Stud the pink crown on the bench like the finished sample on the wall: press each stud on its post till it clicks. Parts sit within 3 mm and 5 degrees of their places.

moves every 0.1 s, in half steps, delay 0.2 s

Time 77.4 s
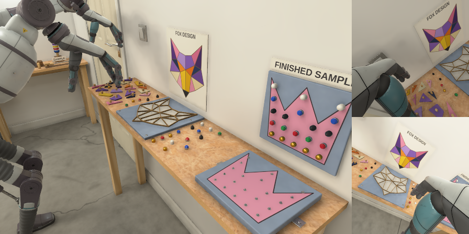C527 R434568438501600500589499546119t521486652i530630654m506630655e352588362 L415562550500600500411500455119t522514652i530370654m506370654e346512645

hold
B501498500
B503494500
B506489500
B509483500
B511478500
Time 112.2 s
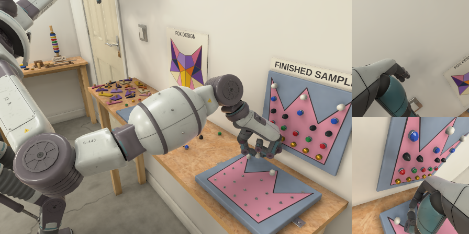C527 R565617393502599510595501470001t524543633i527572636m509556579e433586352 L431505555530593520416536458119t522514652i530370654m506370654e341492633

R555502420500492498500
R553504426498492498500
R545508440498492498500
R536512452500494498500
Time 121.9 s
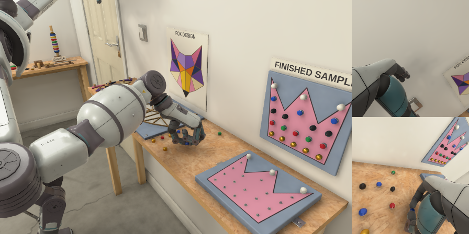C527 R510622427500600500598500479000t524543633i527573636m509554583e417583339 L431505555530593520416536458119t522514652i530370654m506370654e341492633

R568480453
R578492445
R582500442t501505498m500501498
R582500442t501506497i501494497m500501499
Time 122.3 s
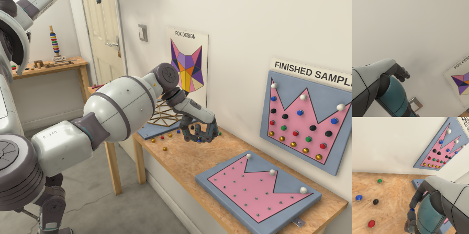C527 R524617418499600500598501479000t524543633i527573636m509555580e420579338 L431505555530593520416536458119t522514652i530370654m506370654e341492633

R578500447t501507497i501493496
R572500449t502508496i502492495
R562506455t502509496i502490495
R552510464t502510495
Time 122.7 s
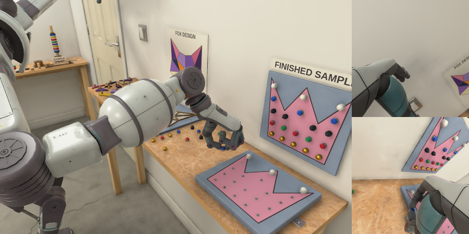C527 R541617406499600500598501479000t524543633i527573635m509556579e424579341 L431505555530593520416536458119t522514652i530370654m506370654e341492633

R537516474
R521520485t501511495i502489494
R512516493t501509496i502491495
Rt501506498i501494497m500500499
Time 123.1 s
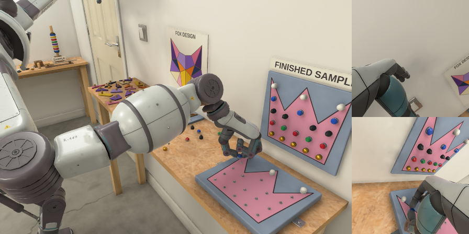C527 R549620400499600500598501479000t524544633i527573636m509556579e426581344 L431505555530593520416536458119t522514652i530370654m506370654e341492633

Rt501505498i501495497
hold
hold
R500504500
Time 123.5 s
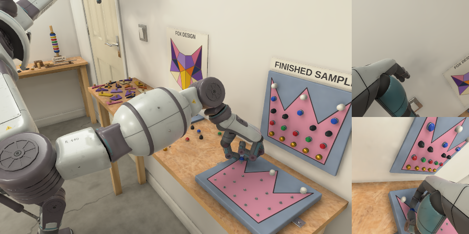C527 R550621399500600500598500479000t524544633i527573635m509556578e426582344 L431505555530593520416536458119t522514652i530370654m506370654e341492633

R500506500
R500512500
R500514500
R500510500
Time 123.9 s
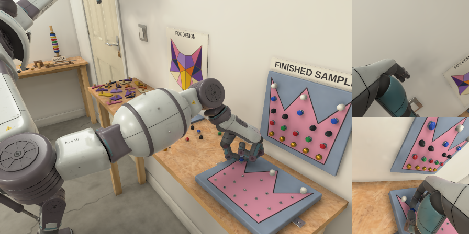C527 R550622399500600500598500479000t524544633i527573635m509556578e426582344 L431505555530593520416536458119t522514652i530370654m506370654e341492633

hold
Ri501493497m500500501
Rt501507498i501492497
Rt501506498i501494497
R500502500t500502499i500498499m500500499
R500500500t500499500i500501500m500500499
hold
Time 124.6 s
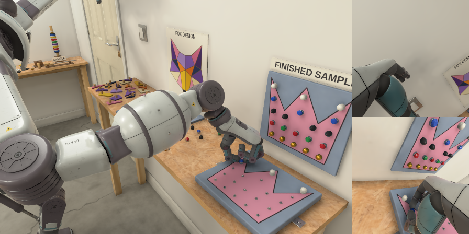C527 R550623399500600500598500479000t525544633i527573635m509556579e426583344 L431505555530593520416536458119t522514652i530370654m506370654e341492633

Rt500499500i500501500
Rt500498500i500501500
Rt500496500i500504500
hold
R500498500m500499503
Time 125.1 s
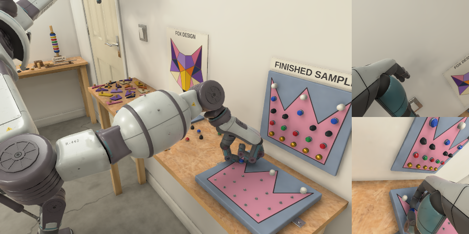C527 R550623399500600500598500479003t524542633i527575635m509556578e426583344 L431505555530593520416536458119t522514652i530370654m506370654e341492633

R500490500i499501500m500498508
R500484500t500503500i499498500m500499515
R500482500t500506500i500495500
R500482498
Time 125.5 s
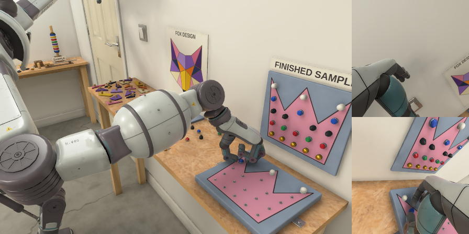C527 R550622399500600500598500479007t524539633i527578635m509554584e426582344 L431505555530593520416536458119t522514652i530370654m506370654e341492633

R500488498i501495500
R500496498t500502500i501495500
Rt500502500i501495500
Rt500503500i500495500
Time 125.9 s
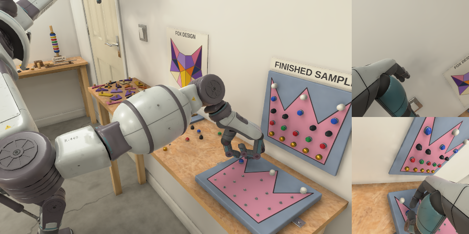C527 R550619399500600500598500479000t524544633i527572636m509554593e426581344 L431505555530593520416536458119t522514652i530370654m506370654e341492633

R500504500500498500500t500503500i500495500
R500506500t500504500i500497500
R500510500t500504500e498496496
R500514500t500499500
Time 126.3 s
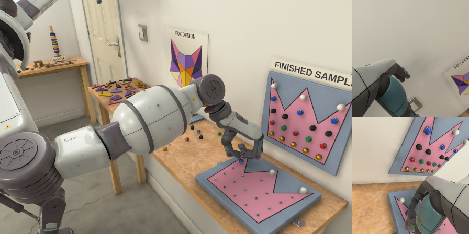C527 R550619399500600500598500479000t524547633i528566636m509554593e426581344 L431505555530593520416536458119t522514652i530370654m506370654e341492633

R500518500t500501499i501497499m500500498
R500526500i500497499m500499496
R498532500t501504498i501495498
R498536500t501507497i501493497m500500496
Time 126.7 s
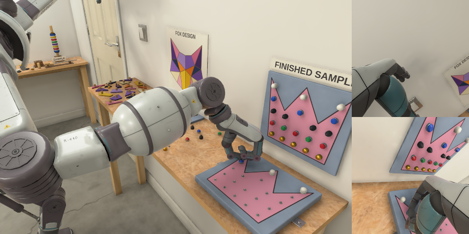C527 R550621399501600500598499479000t524548633i528565635m509554592e426581344 L431505555530593520416536458119t522514652i530370654m506370654e341492633

R498536500t501508497m500500496
Rm500500496
R496534500m500500496
Rm500500496
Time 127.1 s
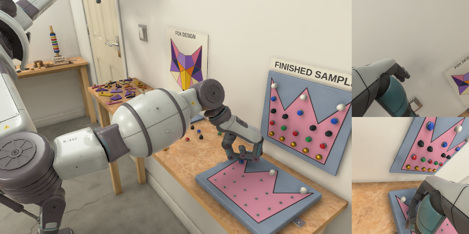C527 R550622399501600500598499479000t524549631i528564633m509554587e426582344 L430505555530593520416536458119t522514652i530370654m506370654e341492633

R496530500m500500496
R496516500m500500496
R496496502t501506498
R489478519t501502499i501498499m500500502
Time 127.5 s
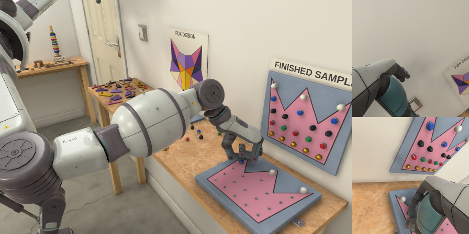C527 R550622399501600500598499479000t524549631i528565633m509554582e426581344 L430505555530593520416536458119t522514652i530370654m506370654e341492633

R478464539t500495500i499507500m500500508
R465470564t500490501i498513501
R458486582t500490502i498512502m499500508
R456498592t500494501i499507501m499501506
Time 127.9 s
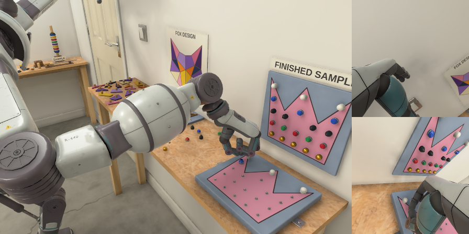C527 R547616404500600500598500479000t524547632i528568634m509554586e427581345 L431505555530593520416536458119t522514652i530370654m506370654e341492633

R454502592
R452502592e520530535
R452500592e522530537
R454500592e522534543
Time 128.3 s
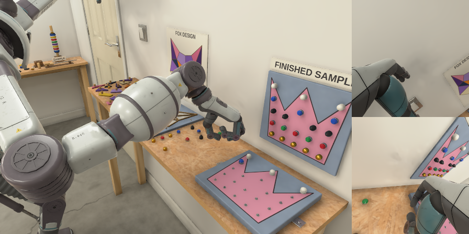C527 R537616424501600500598499479007t524539633i526578635m508554592e430588351 L431505555530593520416535458119t522514652i530370654m506370654e341492633

R456504588
R461508578
R467512564
R474510549
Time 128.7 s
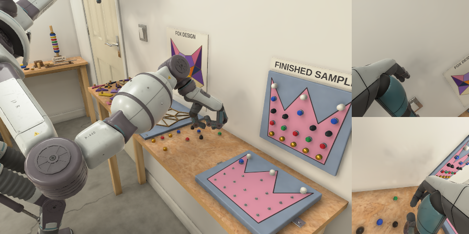C527 R526616444501600500598499479007t524539633i526578635m508555593e434596361 L431505555530593520416536458119t522514652i530370654m506370654e341492633

R481508535
R491504518
R496502506
hold
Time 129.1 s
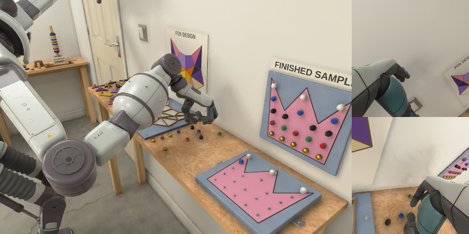C527 R521618454500600500598500479007t524539633i526578635m508555593e436600366 L431505555530593520416536458119t522514652i530370654m506370654e341492633

hold
R502520506
R504538510
R502542508
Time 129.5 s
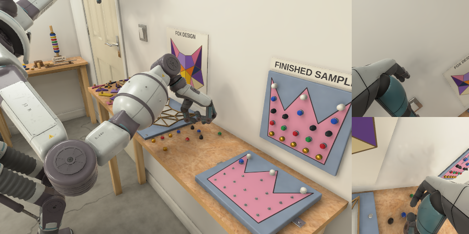C527 R521620454500600500598500479007t524539633i526578635m508555593e436601366 L431505555530593520416536458119t522514652i530370654m506370654e341492633

R500534502e492506496
R500524500e494502494
R500516500t500503500i500498500
R500510500t500506500i500495500
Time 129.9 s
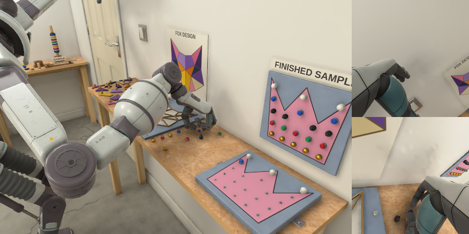C527 R522627455500600500598500480007t524539633i526578635m508555593e434603367 L431505555530593520416536458119t522514652i530370654m506370654e341492633

R500506500
Ri501495500
Rt500499499i500499499
Rt501503498i501496498m500500498
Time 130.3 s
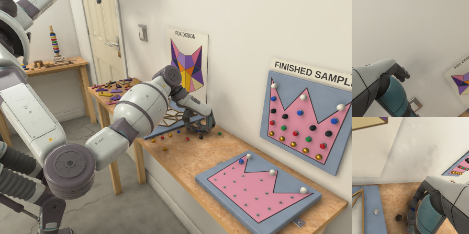C527 R522629455500600500598500479000t524544633i527574636m508555593e434603367 L431505555530593520416536458119t522514652i530370654m506370654e341492633

Rt501507496i501493496m500499496
R500498500t501509496i501492496
R500488500t501509496i502491496m500500496
R500474498t501506498i501494498m501500496
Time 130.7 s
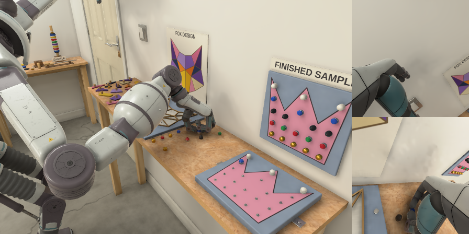C527 R522629455500600500598500479000t524543632i527573635m508554589e434603367 L431505555530593520416536458119t522514652i530370654m506370654e341492633

R506460490t501504498i501496498m501500496
R513452475m500500496
R524460453m500500496
R535474430t500504499m500500496
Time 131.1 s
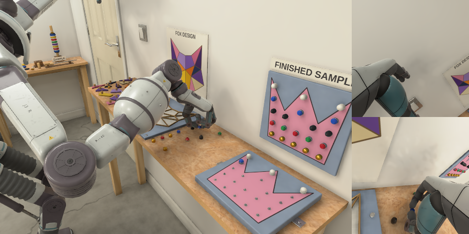C527 R523621453500600500598500479000t524544633i527573635m509554584e435600366 L431505555530593520416536458119t522514652i530370654m506370654e341492633

R540488416e484460449
R544496410m500501497e480458447
R544500410i501495498e478462451
R544500410t501505498m500501498e478464457
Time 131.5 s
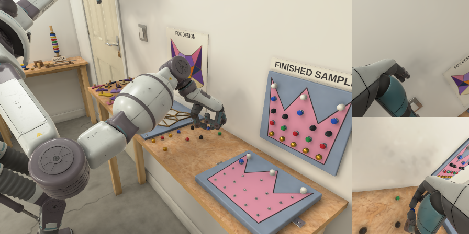C527 R531617436500600500598500480000t524544633i527573635m509554580e432592356 L431505555530593520416536458119t522514652i530370654m506370654e341492633

R544502410t501506497i501494497e480464461
R544500410t501507497i501493496
R544500410t501508497i501491496
R544500410t501509496i501490495
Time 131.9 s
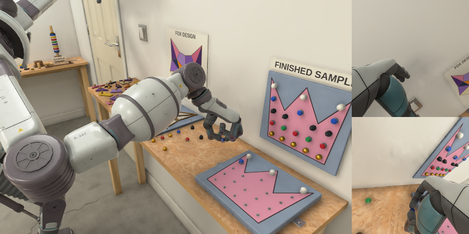C527 R541617416500600500598500480000t524544633i527573635m509555578e428584347 L431505555530593520416536458119t522514652i530370654m506370654e341492633

R544498410t502510495
R542500412
R540500416
R539502422
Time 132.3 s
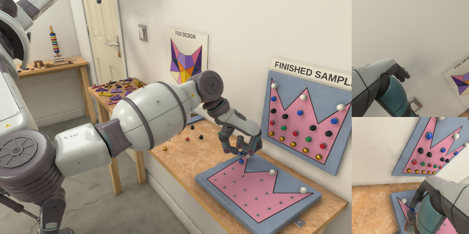C527 R551617396500600500598500480000t525544633i527573636m509555578e426579343 L431505555530593520416536458119t522514652i530370654m506370654e341492633

R533506435
R526512449
R517516467
R509516482t501509496i502491495
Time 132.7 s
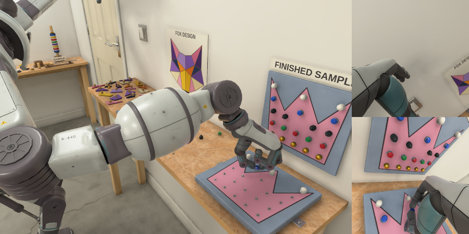C527 R559619381500600500598500479000t525544633i527573636m509555578e426577342 L431505555530593520416536458119t522514652i530370654m506370654e341492633

R504512492t501508497i502492496
R500504498t500504498i501495497m500501500
hold
hold
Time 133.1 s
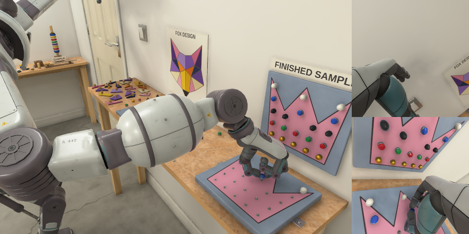C527 R559621379500600500598500479000t525544633i527573636m509556578e426578342 L431505555530593520416536458119t522514652i530370654m506370654e341492633

R500502502
R500504502
R500506502
R500508502
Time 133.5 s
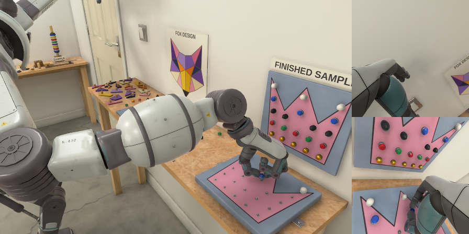C527 R559621379500600500598500479001t524543633i527573635m509556578e426578342 L431505555530593520416536458119t522514652i530370654m506370654e341492633

R500510500
R500510500
R500508500
hold
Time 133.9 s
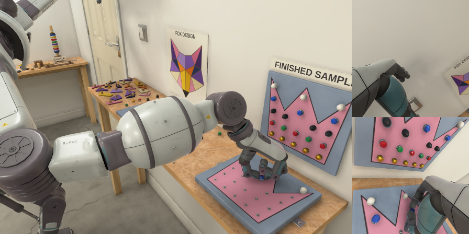C527 R560623380500600500598500479001t524543633i527573635m509556578e426579343 L431505555530593520416536458119t522514652i530370654m506370654e341492633

Rt501505498
Rt501506498i501494497
R500502500t501505498i501495497
R500500500t500502499i500498499e502492498
R500498500t500499500i500501500
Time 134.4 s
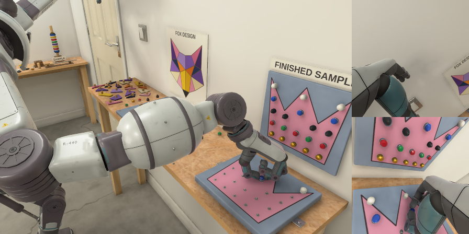C527 R559623380500600500598500479001t524543633i527573635m509556578e426579343 L431505555530593520416536458119t522514652i530370654m506370654e341492633

hold
Rt500499500i500501500
Rt500498500i500501500
Rt500496500i500503500
